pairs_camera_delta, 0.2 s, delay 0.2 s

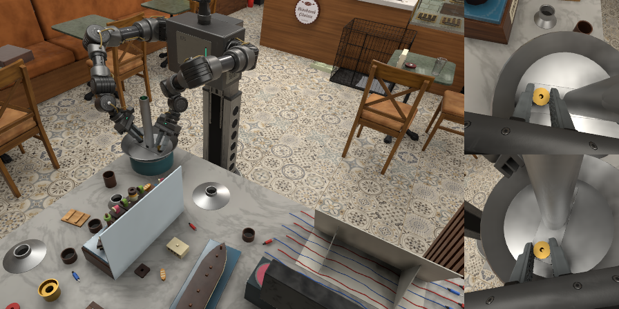R -424 -82 1484, 56 65 52, -2 64 -77, 24. L -322 -36 1439, -40 91 11, -81 -41 41, 24. Base. Camera 1036, 5 -77 -64

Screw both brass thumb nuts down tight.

R: position x=+1 y=+1 z=+1 rotation rx=-2.3 ry=+31.4 rz=+25.4 grip=-9 | L: position x=+1 y=+1 z=+2 rotation rx=-0.6 ry=+18.1 rz=+14.6 grip=-10 | base forward=+0 left=+0 turn_left=+0.0
